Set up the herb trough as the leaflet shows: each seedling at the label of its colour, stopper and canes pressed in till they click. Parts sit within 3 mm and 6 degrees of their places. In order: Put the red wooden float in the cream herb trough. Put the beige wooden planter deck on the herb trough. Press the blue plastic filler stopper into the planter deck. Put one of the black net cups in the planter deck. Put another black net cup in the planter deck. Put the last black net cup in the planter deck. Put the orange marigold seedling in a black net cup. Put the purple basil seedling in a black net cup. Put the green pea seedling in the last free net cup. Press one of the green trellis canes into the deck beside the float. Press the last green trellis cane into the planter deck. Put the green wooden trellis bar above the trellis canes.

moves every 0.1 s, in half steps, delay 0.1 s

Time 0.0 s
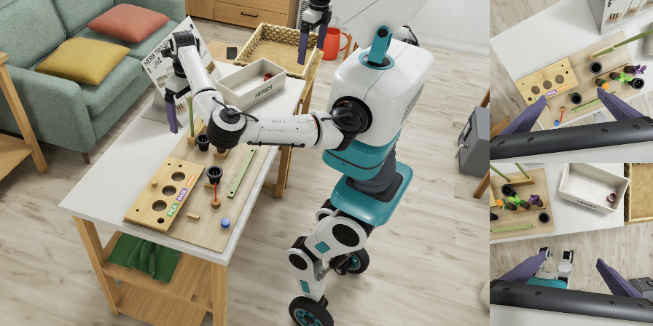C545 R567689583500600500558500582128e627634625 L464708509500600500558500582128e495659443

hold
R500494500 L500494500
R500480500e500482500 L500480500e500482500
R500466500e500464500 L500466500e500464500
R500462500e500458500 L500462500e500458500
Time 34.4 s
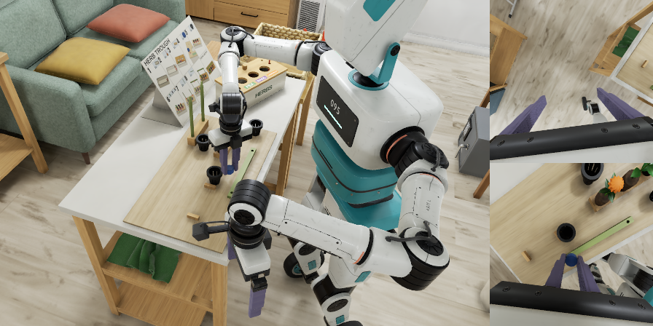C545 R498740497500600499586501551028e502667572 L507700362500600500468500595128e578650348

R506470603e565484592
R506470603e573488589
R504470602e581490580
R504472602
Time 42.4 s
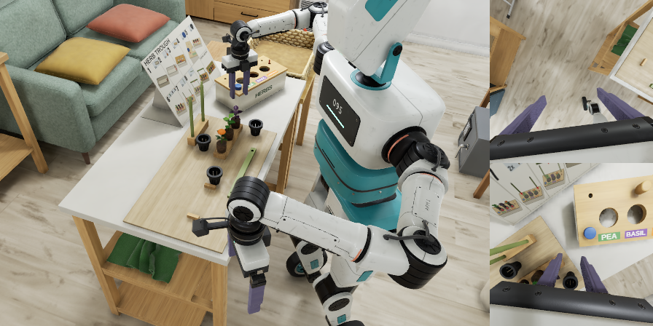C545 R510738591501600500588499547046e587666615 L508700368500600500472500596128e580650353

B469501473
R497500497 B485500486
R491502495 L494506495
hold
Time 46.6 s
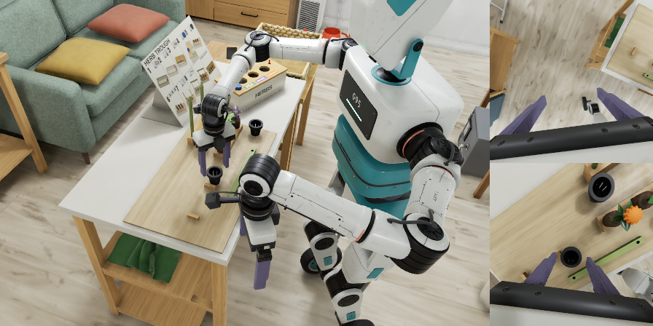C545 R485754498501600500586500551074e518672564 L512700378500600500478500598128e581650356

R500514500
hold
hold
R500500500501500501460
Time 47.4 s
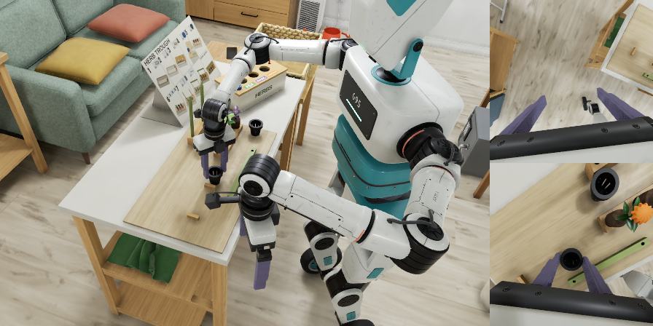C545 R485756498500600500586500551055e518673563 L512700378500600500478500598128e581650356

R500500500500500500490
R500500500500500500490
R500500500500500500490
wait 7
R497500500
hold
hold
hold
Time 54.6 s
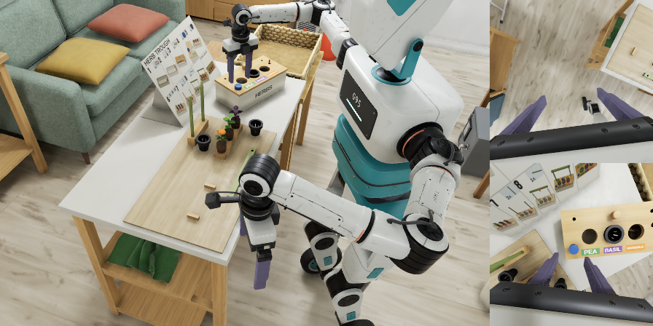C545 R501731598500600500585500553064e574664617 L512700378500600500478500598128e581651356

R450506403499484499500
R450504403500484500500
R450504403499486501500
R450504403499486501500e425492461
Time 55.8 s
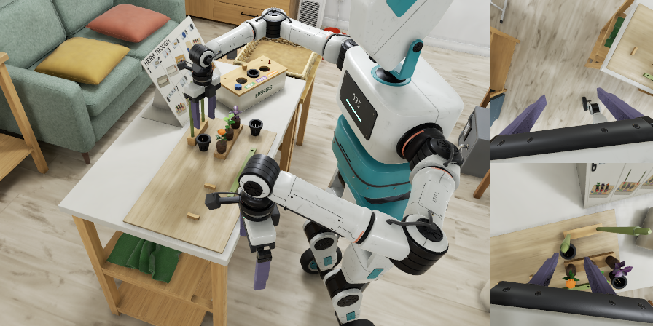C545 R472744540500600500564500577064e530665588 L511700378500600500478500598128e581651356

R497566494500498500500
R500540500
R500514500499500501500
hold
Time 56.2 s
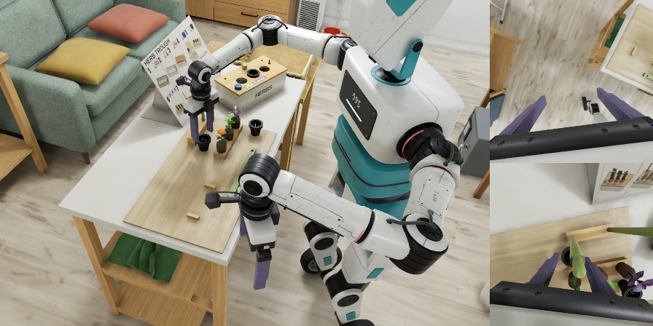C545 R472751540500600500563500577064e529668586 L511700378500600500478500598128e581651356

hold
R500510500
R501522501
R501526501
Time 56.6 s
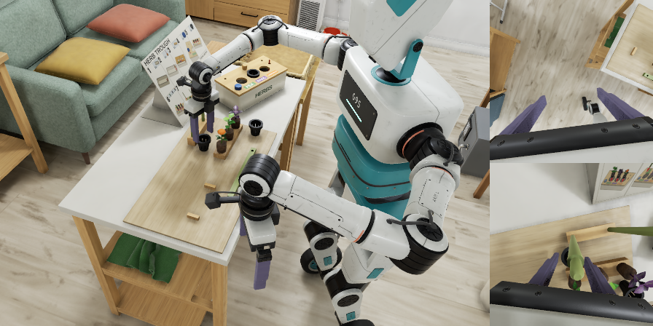C545 R472753540500600500563500577064e529669587 L512700378500600500478500598128e581651356

R499524501
hold
R500504500
R500500500
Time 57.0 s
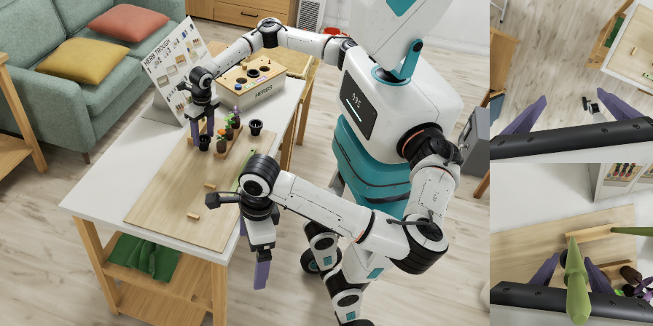C545 R472756540500600500563500577064e529671586 L512700378500600500478500598128e581651356

R500500500500500500460
R500500500500500500460
R500500500500500500460
hold
R500500500500500500460
R500500500500500500490
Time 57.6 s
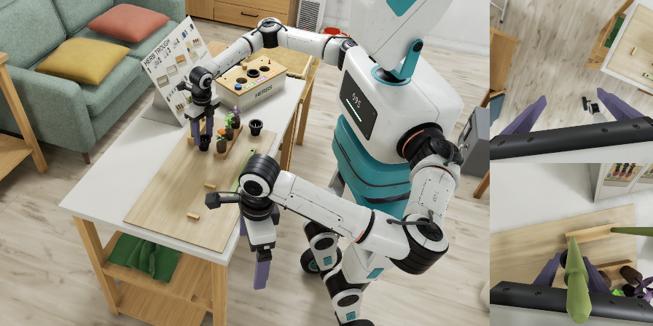C545 R472756540500600500563500577054e529671586 L512700378500600500478500598128e581651356

R500500500500500500490
R500500500500500500490
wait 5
R500472500
R500442500
R500426500
R503426503
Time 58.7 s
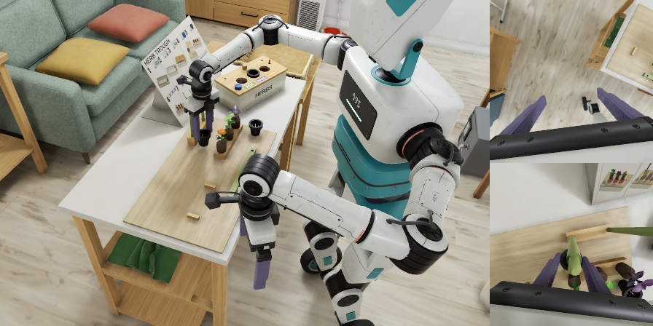C545 R472744540500600500563501577054e530667588 L512700378500600500478500598128e581651356

R512430519501506499500
R524438541500512500500e530472535
R537452566500518500500
R546464583499524499500
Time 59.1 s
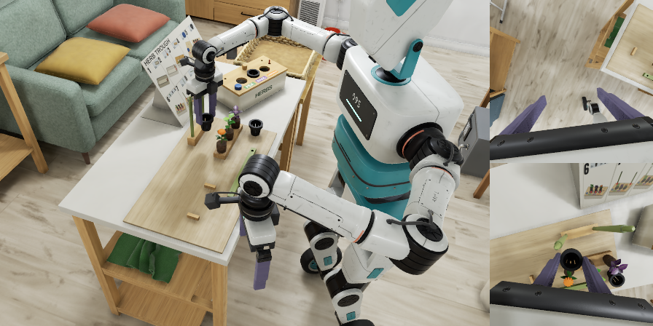C545 R477733549499600500570501572054e537662595 L511700378500600500478500598128e581650356

R551470590500526497500
R551472590501526499500
R552480591501526499500
R554488592500526497500
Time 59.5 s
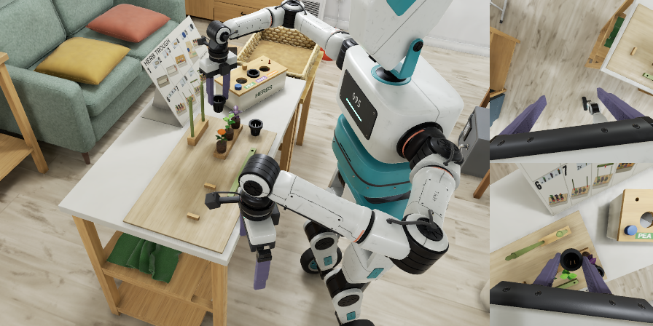C545 R489727571499600500584501555054e553662608 L512700378500600500478500598128e581651356

R554492592500526497500
R554494592500526500500
R554494592500526500500
R552492594501526499500
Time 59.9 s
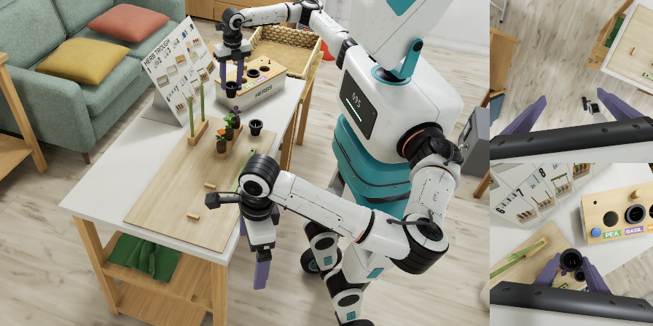C545 R499725589499600499592501539054e570664616 L512700378500600500478500598128e581651356

R552494594501526499500
R552494594501526499500
R552492594501526499500e563516506
R552492594501526499500e558516505
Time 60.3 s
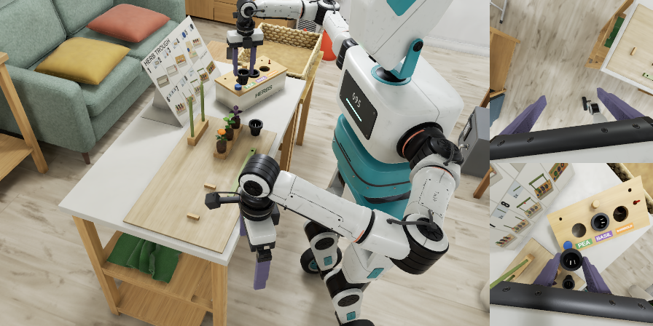C545 R511724610500600499598500520054e585666618 L512700378500600500478500598128e581651356

R554494592500526500500e552512502
R552494594501526499500e547512499
R552494594501526499500
R552494591501526499500
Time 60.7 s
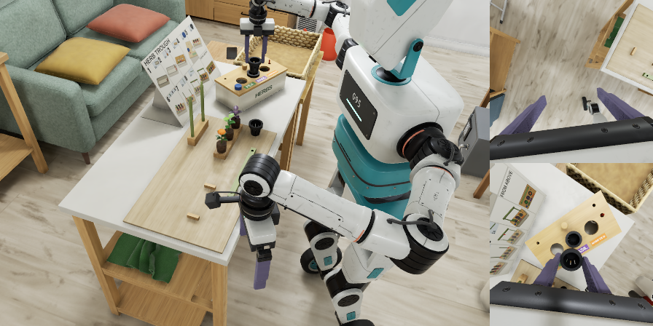C545 R522722630500600499600500501054e595669618 L512700378500600500478500598128e581651356

R549506586503524500500
R541520573503522500500
R529538551501516501500
R515548528500508500500
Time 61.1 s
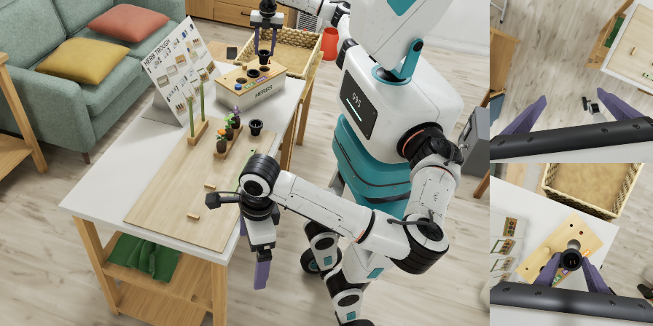C545 R531726646500600499599500485054e600669618 L512700378500600500478500598128e581651356

R506534511
Re497508500
R500500500
hold
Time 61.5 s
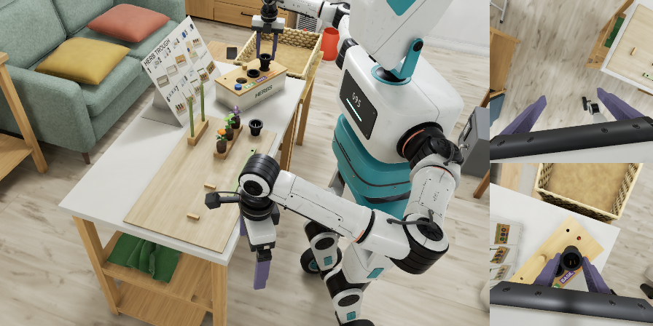C545 R532731647500600500599500484054e601670618 L511700378500600500478500598128e581650356

R500504500
R499520499
R500538500
R500546500
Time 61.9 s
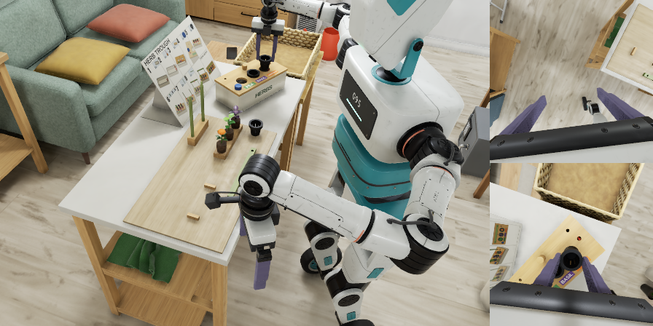C545 R532735647500600499599500484054e601670618 L512700378500600500478500598128e581650356

R500544500
R500534500
R500524500501500501510
R500512500
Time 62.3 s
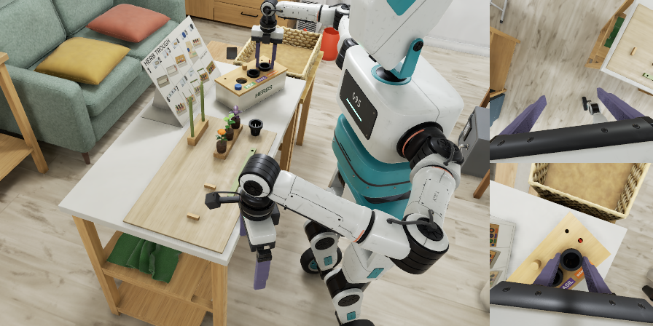C545 R532743647500600500599500484054e601670618 L512700378500600500478500598128e581650356

R500504500500500500500
hold
hold
hold
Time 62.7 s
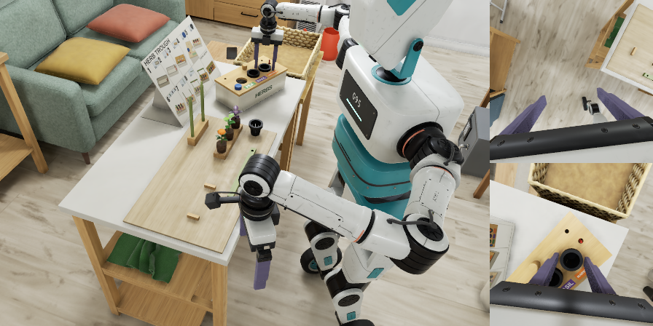C545 R532743647500600500599500484064e601670618 L512700378500600500478500598128e581650356

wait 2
R499470499e500504500
R498440493500498500500e503502500
R499434472500492500500e508496500
R498446446500484500500e508498500
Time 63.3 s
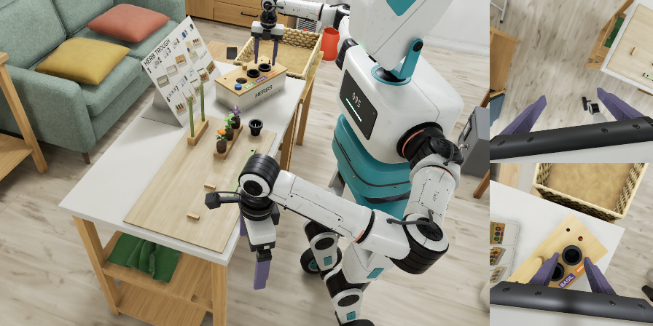C545 R531732643499600500599501488064e602670618 L512700378500600500478500598128e581651356

R497478421500476500500e513504498
R496508404500472500510e520504496
R498526395499470499500e517506496
R501530392499468499500e510502498
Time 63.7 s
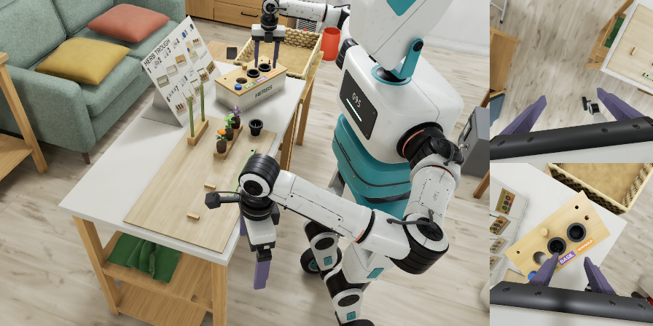C545 R531733625500600501600500506067e606671617 L512700378500600500478500598128e581650356

R501532392499468499500e503500500
R501532392499468499500e493500502
R497532391497466500500e483496504
R494532391497468500500e471492506
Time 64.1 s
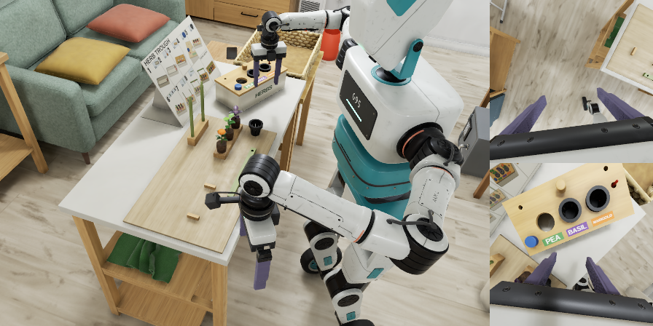C545 R531739602500600501595500530074e604671617 L512700378500600500478500598128e581651356

R488530392497468500500e451490506
R481532393499468499500e434494507
R474532395499468499500
R467528400499468501500
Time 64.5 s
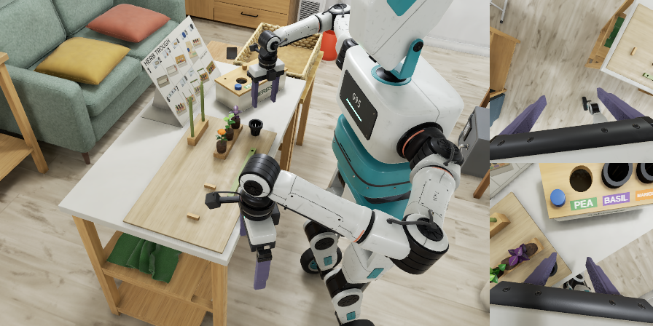C545 R527746579500600501585499552074e589668619 L512700378500600500478500598128e581650356

R468526416497474500500
R470520435497480500500
R481512464499488501500
R494504489
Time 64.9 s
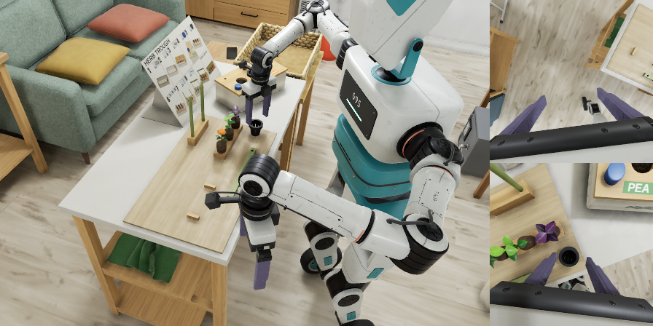C545 R521751565500600501576499565074e573666616 L511700378500600500478500598128e581650356

hold
hold
R497510500
R497522500
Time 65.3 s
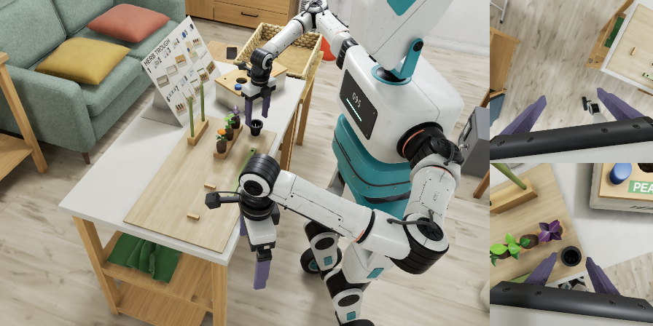C545 R521751564500600500576500565074e573666616 L512700378500600500478500598128e581650356

R500526500
R501524501
R501514501
R500504500
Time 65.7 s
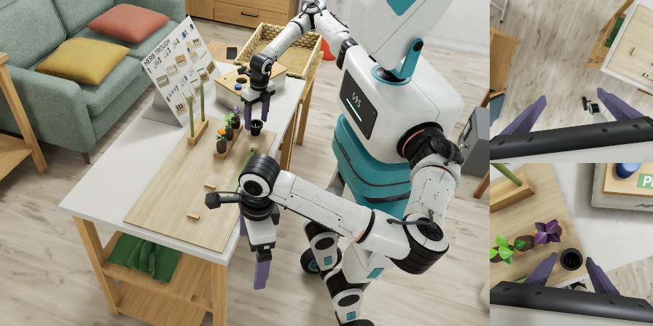C545 R521756565500600500576500565074e571666616 L512700378500600500478500598128e581650356

hold
R500500500499500499460
R500500500499500499460
R500500500500500500460
R500500500500500500460
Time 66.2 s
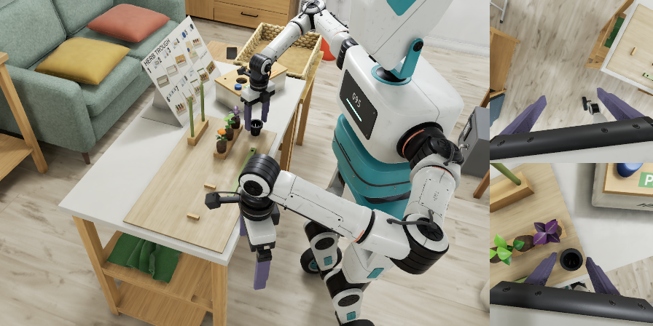C545 R521756565500600499576500565061e571666616 L512700378500600500478500598128e581650356

R500500500500500500460
R499500501500500500490
R500500500500500500490
R500500500500500500490
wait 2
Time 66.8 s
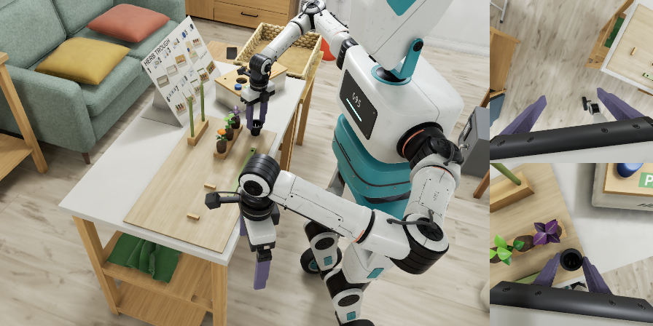C545 R521756565500600500576500565055e571666616 L512700378500600500478500598128e581650356

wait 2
R502470504500502500500
R503442514500506500500
R509436541500516500500
R511442567500528500500
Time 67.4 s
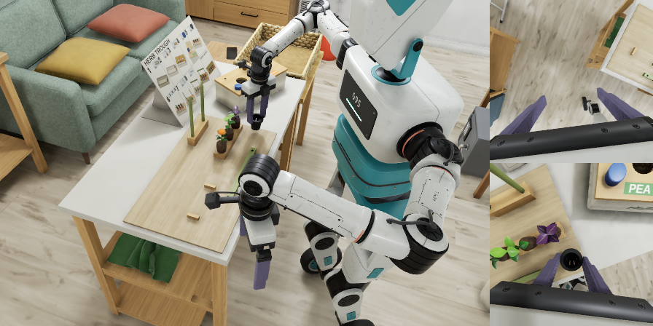C545 R522747569500600499580501560055e578666617 L512700378500600500478500598128e581650356

R502448583500534500500e567516507
R494452589501536499500e548516504
R484454588501538499500e524508500
R476452589501538499500e508504500
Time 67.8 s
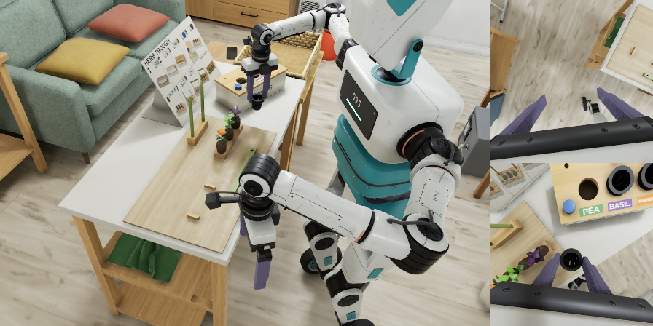C545 R521736587499600499593501537055e590669619 L512700378500600500478500598128e581651356

R468452588501538499500
R463452585503538500500
R460454582503536500500
R461458581503536500500
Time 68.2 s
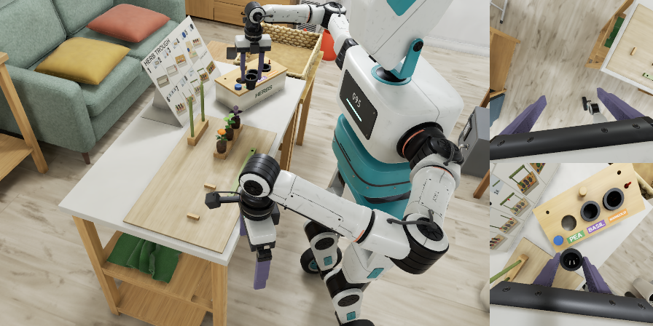C545 R513725606500600499600500509055e587668618 L512700378500600500478500598128e581651356

R465484579501536501500
R471512573501532501500
R480538555503522500500
R489550533504514501500
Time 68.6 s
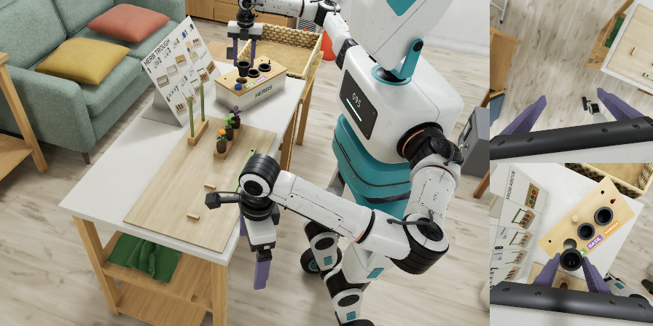C545 R507728622501600499599499485055e582666618 L511700378500600500478500598128e581651356

R495536514
hold
hold
hold
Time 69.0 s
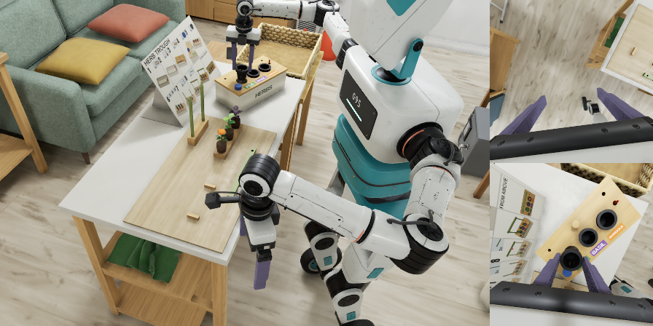C545 R507731623500600500599500484055e582666618 L512700378500600500478500598128e581651356

R499518499499500499500
R500538497
R501548499
R501546501e500508497
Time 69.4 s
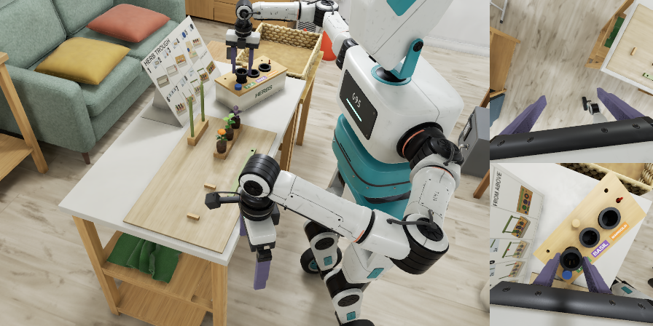C545 R507737622500600500599499484055e581666618 L511700378500600500478500598128e581651356

R500536500
R500526500499500501510
R500514500500500500509
R501504501500500500500
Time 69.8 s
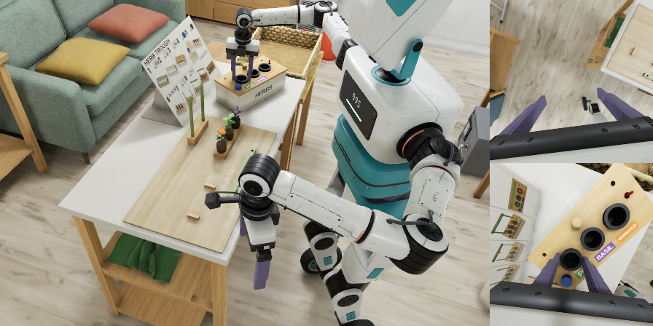C545 R507743622500600499599500484055e581667618 L512700378500600500478500598128e581651356

R500500500
hold
hold
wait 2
R499472499
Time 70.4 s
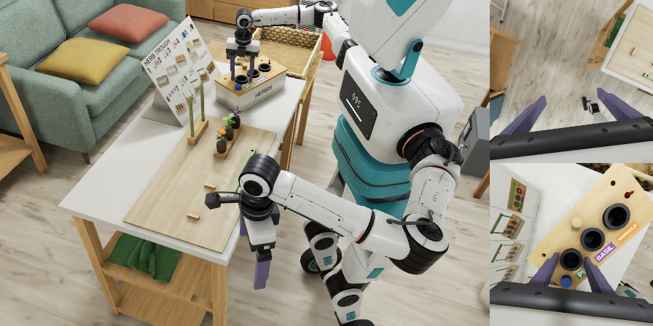C545 R507743622500600499599500484064e581667618 L512700378500600500478500598128e581651356

R498446496
R496436478500498500500
R491444454500494500500
R484466429500492500500
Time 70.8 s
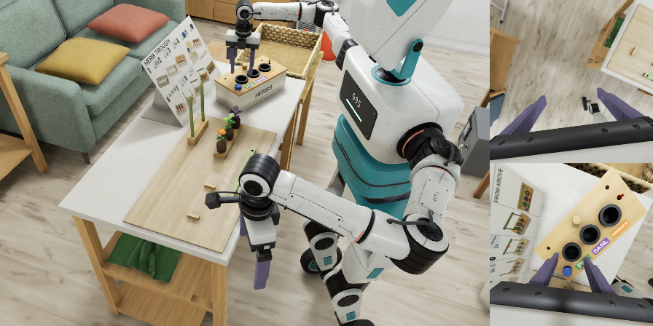C545 R506731617500600499599500486064e581667618 L512700378500600500478500598128e581651356

R482488410501490499503
R480498400501488499500
R480500398499488499500
R480502398497488500500
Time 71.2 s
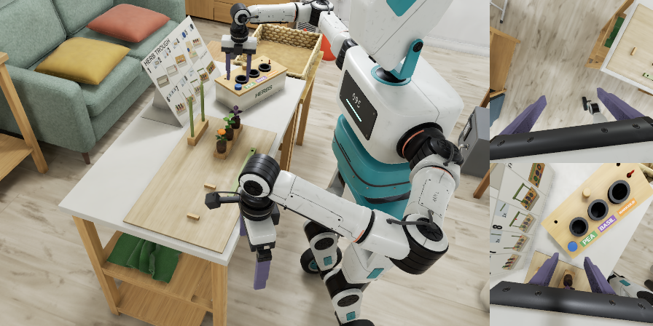C545 R502729597500600500600500494067e574665617 L512700378500600500478500598128e581651356

R479504399499488501500
R479504399500490500500
R480502398499488499500e440484477
R480500398497488500500e438480473 Le503494500
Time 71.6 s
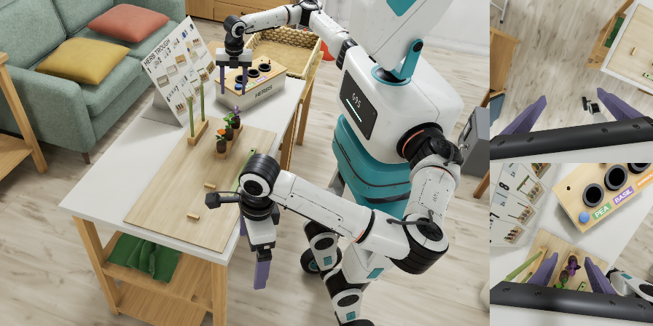C545 R497730572500600500600500504067e562663613 L511699378500600500478500598128e581650356

R480502398499488501500
R479500399500488500500
R479502399500488500500
R479506399499490501500
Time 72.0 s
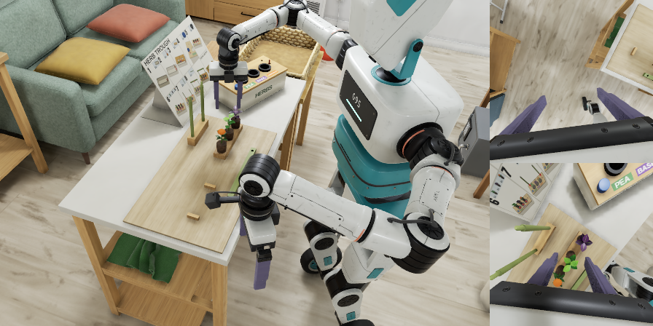C545 R493730552500600501599500512067e547659604 L511700378500600500478500598128e581650356

R480510400497490500500
R482514416499490499500
R487514437500492500500
R494510465499496501500
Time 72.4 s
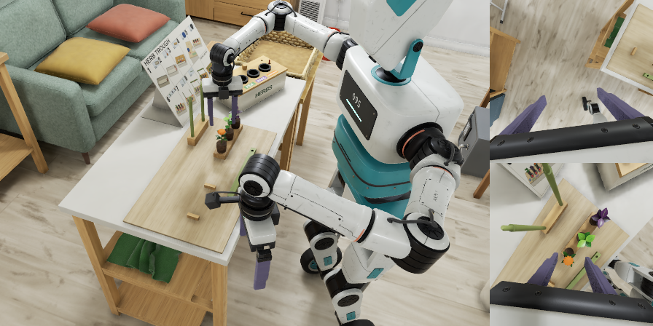C545 R489733534501600501598499518067e535659593 L511700378500600500478500598128e581650356

hold
Re503494503
R499500501
hold
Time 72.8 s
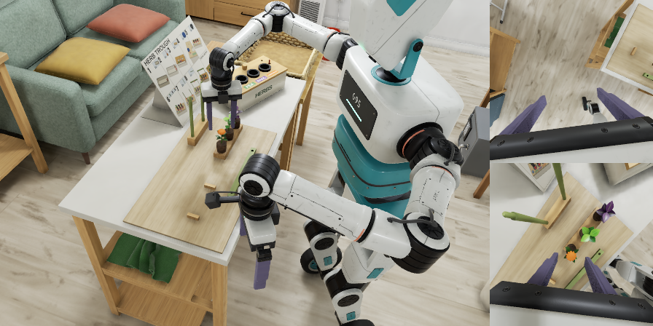C545 R489734533500600500598500519067e534658592 L512700378500600500478500598128e581650356

R500504500
R500524500
R500546500
R500556500
